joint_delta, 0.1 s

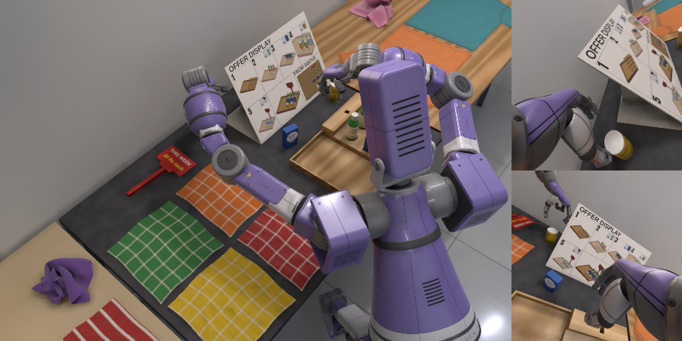R joints 137 27 -69 99 -105 91 -131, 554 -14 212, -1 0 -100, 94 35 -1, 41, tips 16 19 125, 24 75 125, 7 74 125, -10 40 66. L joints 132 41 -71 44 87 -74 -18, 712 351 149, 0 0 -100, -94 33 0, 70, tips 15 -4 124, 24 -90 125, 6 -89 126, -10 -40 66. Torso joints 273. Base. Camera -501 544 1256, 62 -17 -77, -31 -95 -3

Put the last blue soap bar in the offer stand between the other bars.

R510438483459476504538501t500500500i500500501m500500500r500500499 L500500500499500500500501t500500500i500500500m500500500r500500500
